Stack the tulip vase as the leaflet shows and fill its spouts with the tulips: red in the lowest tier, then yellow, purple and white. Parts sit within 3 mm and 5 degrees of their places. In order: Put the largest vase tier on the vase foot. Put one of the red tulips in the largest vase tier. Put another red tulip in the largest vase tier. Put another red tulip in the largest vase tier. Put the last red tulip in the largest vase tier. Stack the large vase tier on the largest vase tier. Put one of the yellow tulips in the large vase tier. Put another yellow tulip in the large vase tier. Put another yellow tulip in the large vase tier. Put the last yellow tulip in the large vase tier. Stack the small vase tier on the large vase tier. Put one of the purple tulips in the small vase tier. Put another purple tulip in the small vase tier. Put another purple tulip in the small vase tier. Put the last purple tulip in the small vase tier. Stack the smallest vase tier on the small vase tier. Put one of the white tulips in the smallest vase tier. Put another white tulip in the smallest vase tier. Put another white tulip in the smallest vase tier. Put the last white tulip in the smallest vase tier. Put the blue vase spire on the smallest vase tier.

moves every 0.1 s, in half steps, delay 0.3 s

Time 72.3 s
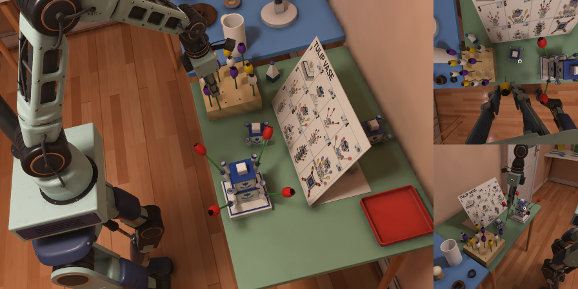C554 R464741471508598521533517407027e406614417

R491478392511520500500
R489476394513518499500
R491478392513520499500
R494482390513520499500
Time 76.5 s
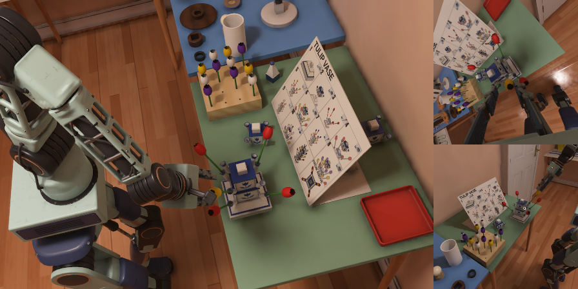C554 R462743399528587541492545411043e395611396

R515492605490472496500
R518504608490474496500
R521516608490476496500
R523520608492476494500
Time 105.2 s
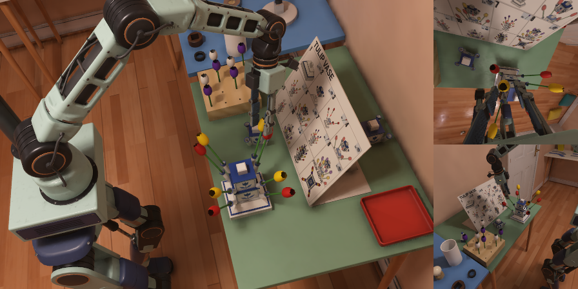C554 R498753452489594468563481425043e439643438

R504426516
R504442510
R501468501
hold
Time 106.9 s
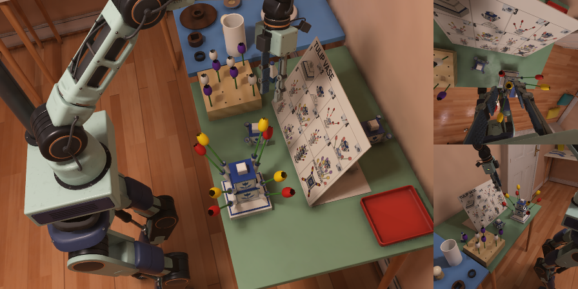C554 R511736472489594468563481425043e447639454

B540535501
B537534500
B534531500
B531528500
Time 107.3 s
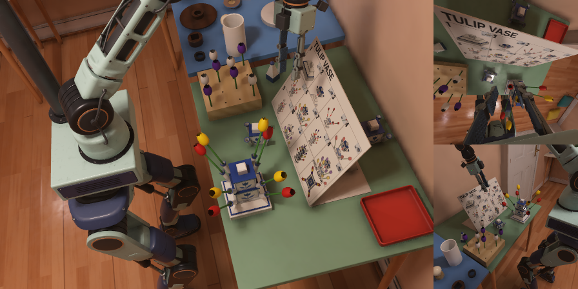C554 R525736491489594468563481425043e461639472

B527524501
B521519500
B515514500
B509508500
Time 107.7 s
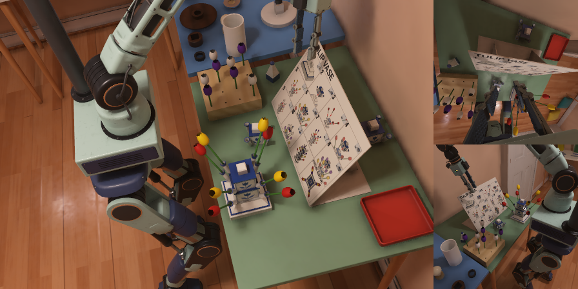C554 R536736506489594467563481425043e472639488

hold
hold
hold
hold
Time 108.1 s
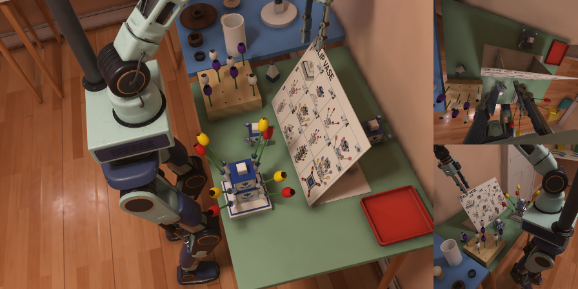C554 R539736511489594467563481425043e475639493

hold
hold
R511504492500498500505
R524506482503494500500
R543500467507484502500
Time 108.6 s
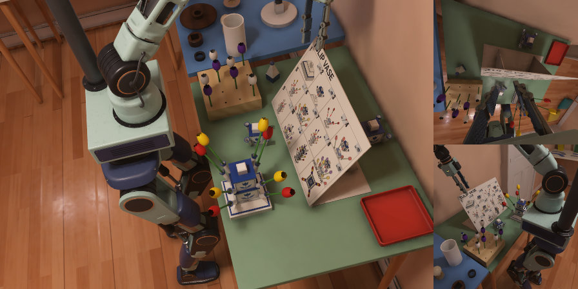C554 R539736510489594468563481425043e475639492

R557492456508474503500
R567490452510468502500
R570494455511464503500
R571504459511464503500
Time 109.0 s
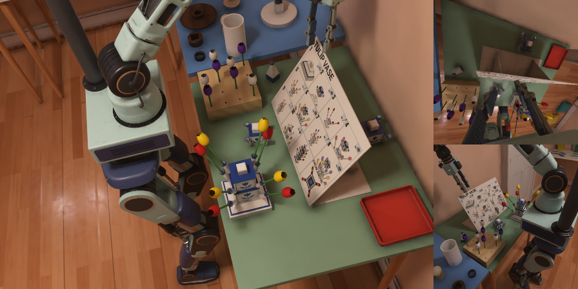C554 R546736505491595470570484430048e479641488

R571520462513466502500
R566540467511466500500
R560554467511466500500
R550568468511466500500
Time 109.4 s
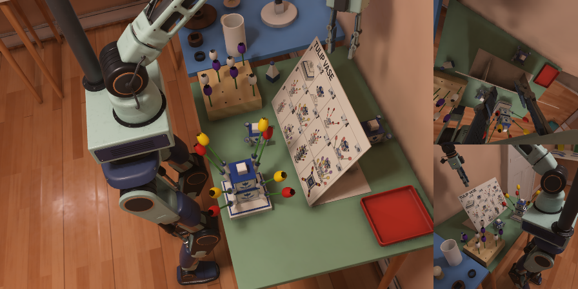C554 R561736496496597476586491449048e486646481

R539576465511466500500
R529580467511466500500
R525582468511466503500
R522582471511466503500
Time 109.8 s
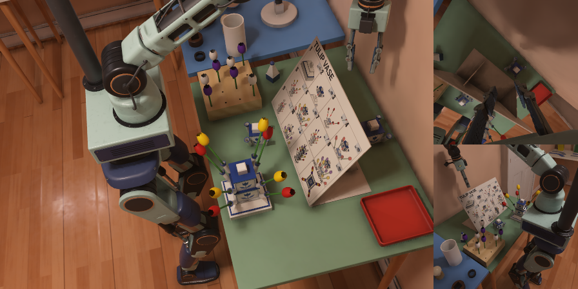C554 R573748488499599483596496472048e494655474

R522582474511466500500
R519580476511466500500
R520578478513466502500
R520568481510474502500
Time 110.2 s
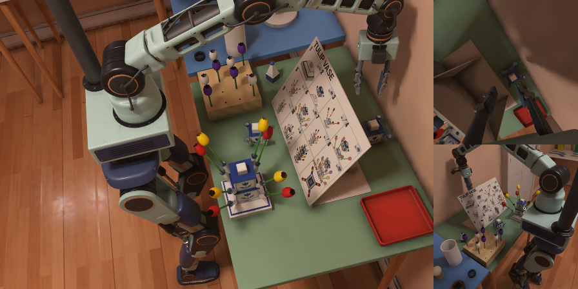C554 R578766481500600492600500497048e499666466

R517558486506482500500
R510534493
R503514497501496499500
hold
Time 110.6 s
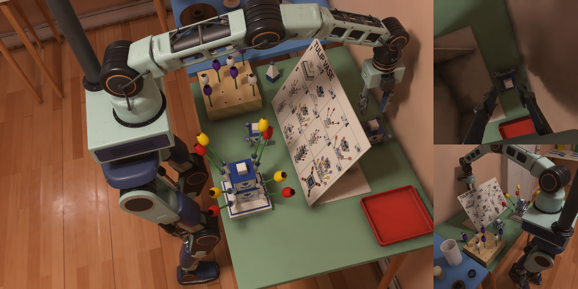C554 R583783476499600499598501521048e504679461

R500500500
hold
hold
hold
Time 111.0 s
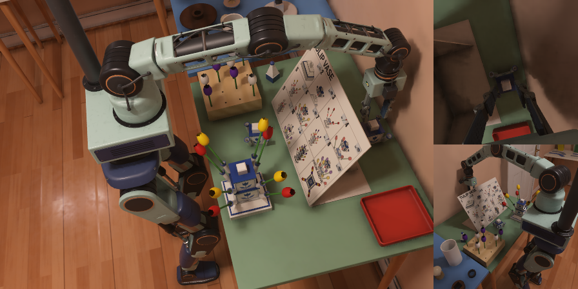C554 R583785476500600500597500522048e504680460

R502510493
R503522489
R502538490
R501544496500500497500
R501532499
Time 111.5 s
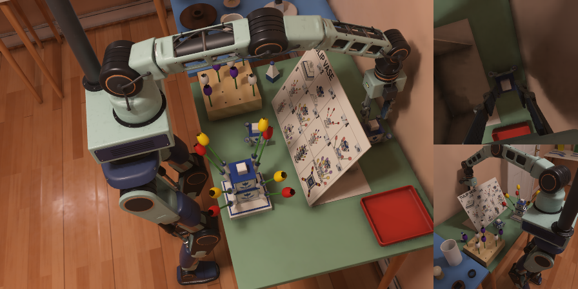C554 R583787475500600500597500522048e504682460

R500514500
R500504500500500500500
hold
hold
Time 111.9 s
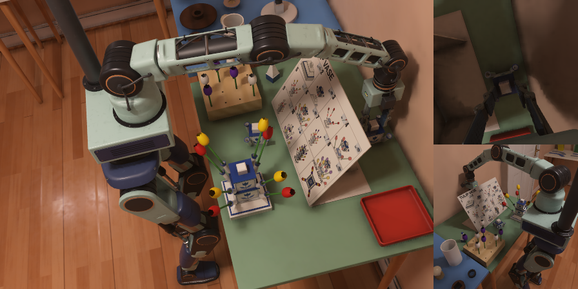C554 R584794474501600500597499522048e505686460

R500500500500500500471
hold
hold
hold
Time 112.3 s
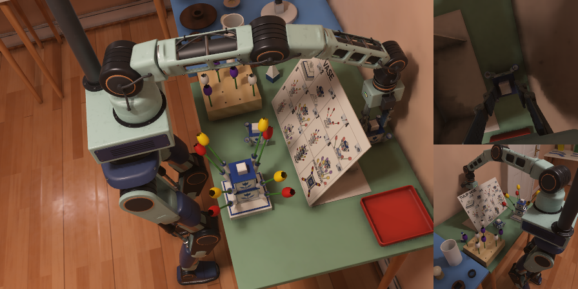C554 R584794474501600500597499522044e505686460

hold
hold
R500496500500500500493
R500484500
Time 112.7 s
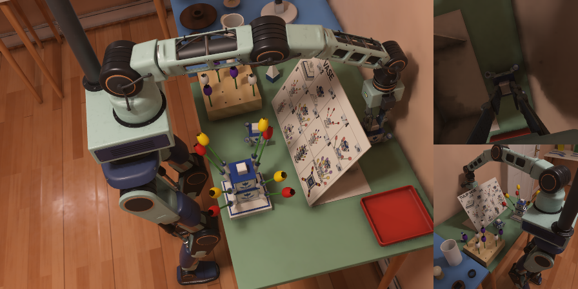C554 R584794474501600500597499522026e505686460

R500466500
R500438500500500500504
R500412500
R500394497
R496390493
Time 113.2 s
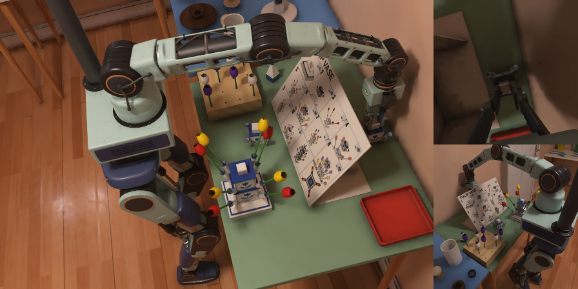C554 R584790474501600500597499522026e504681460

R496390490
R493392487
R492392483
R488394476
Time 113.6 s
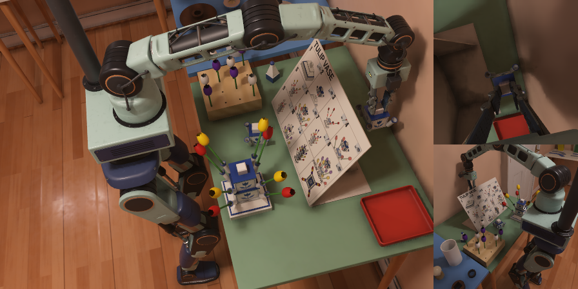C554 R583764473501600500597499522026e500667458

R484398466
R478402460
R470408451
R460416444
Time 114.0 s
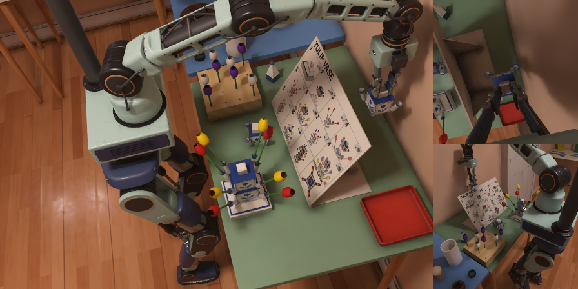C554 R581742468501600500597499522026e494655455

R446434438
R435450435
R423470435
R418486432
